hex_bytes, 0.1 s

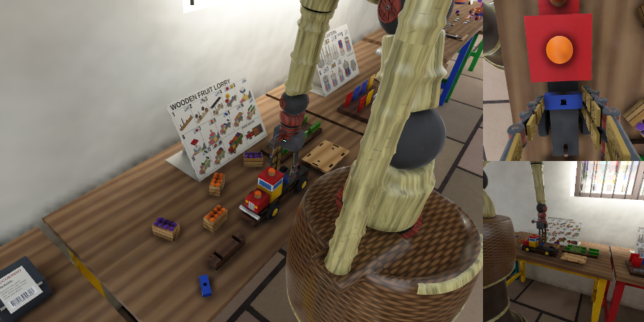R 175 769 918, 0 100 1, -77 -1 64, 57. Base. Camera 871, 3 62 79, 100 -4 0

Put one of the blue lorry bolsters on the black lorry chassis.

7F87FB825800800800A41800800800
